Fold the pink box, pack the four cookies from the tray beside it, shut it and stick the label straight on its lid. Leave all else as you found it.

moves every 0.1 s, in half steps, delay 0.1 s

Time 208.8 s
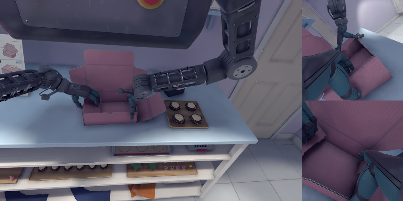C540 R491643399492598484485515598096t515464606i521630607m504630608r487631605e583557385 L442641398524596513405526484057t515489624i521417625m504418625r487418622e393563313

L500510500499500508500t500493500i500503500m500501500r500505500
L500518500496500516500t500491500i500505500m500502500
L500524500495498519500i500505500r500504500
L498526499493498519500t500494499i500506500m500503500r500503500
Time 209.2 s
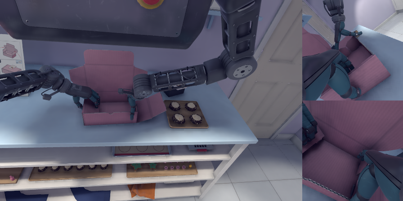C540 R491643399492598484485515598096t515464606i521630607m504630608r488630604e583557385 L442644398516598511403518483047t515482624i521420626m504420625r488423622e393564314

L498524499491498518500i500506499m500504499r500504500
L498522499489500517500t501496499i500506499r500504500
L500520500492500516500t501495500i500505500m500504500
L500518500494500515500t501494499i500505500r500503500
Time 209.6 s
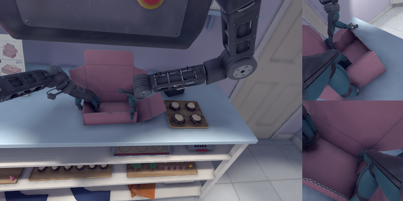C540 R491643399492598484485515598096t515464606i521630607m504630608r488630604e583557385 L441649398505600506402505482038t515478624i521425625m504424624r488427622e394565317

Rr504499501 L498512499496500511500t500493499i500505500m500503500
L496506499t500491498i500506499m500504499
L496500499t500491498i500506499m500504499r500502499
L496500499t500490498i500506499m500504500
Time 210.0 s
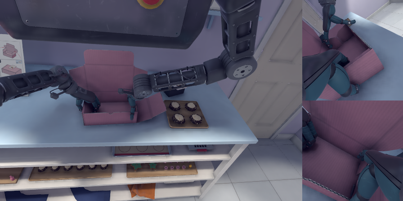C540 R491643399492598484485515598096t515464606i521630607m504630608r487631604e583557385 L440650398499600504402500481030t515473623i521429625m504428624r488429622e395566317

L496498500501500498500t501491498i500507499m500503500r500502500
L494498500503500497500t501489498i500508499m500504500r500501500
L493498497506500496500t501488497i500510498m500505499r500502500
L493498497508500497500t501488497i499510498m500505499
